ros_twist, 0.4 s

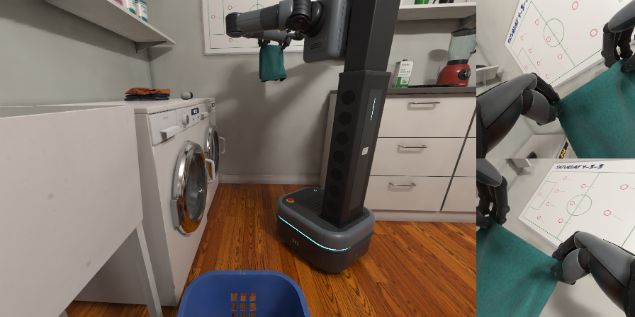R 593 -168 1193, 66 13 -74, 74 3 67, 2, tips 15 42 121, 25 59 125, 6 62 126, -13 53 122. L 593 -7 1195, 66 -15 -73, -74 5 -67, 0, tips 18 -44 121, 25 -60 125, 6 -59 125, -13 -52 121. Base. Camera -609 957 884, 81 -50 -31, -53 -85 -2

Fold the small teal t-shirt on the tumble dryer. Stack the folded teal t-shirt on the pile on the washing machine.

right_twist: {linear: {x: 0.000, y: 0.002, z: 0.002}, angular: {x: 0.00, y: 0.02, z: 0.02}}
right_gripper: {position: 0.000}
right_thumb: {thumb_x: 0.000, thumb_y: 0.000, thumb_z: 0.000}
right_index: {index_x: 0.000, index_y: 0.000, index_z: 0.000}
right_middle: {middle_x: 0.000, middle_y: 0.000, middle_z: 0.000}
right_ring: {ring_x: 0.000, ring_y: 0.000, ring_z: 0.000}
left_twist: {linear: {x: 0.001, y: 0.005, z: 0.001}, angular: {x: 0.00, y: -0.01, z: 0.03}}
left_gripper: {position: 0.000}
left_thumb: {thumb_x: 0.000, thumb_y: 0.000, thumb_z: 0.000}
left_index: {index_x: 0.000, index_y: 0.000, index_z: 0.000}
left_middle: {middle_x: 0.000, middle_y: 0.000, middle_z: 0.000}
left_ring: {ring_x: 0.000, ring_y: 0.000, ring_z: 0.000}
cmd_vel: {linear: {x: 0.128, y: 0.005}, angular: {z: 0.231}}
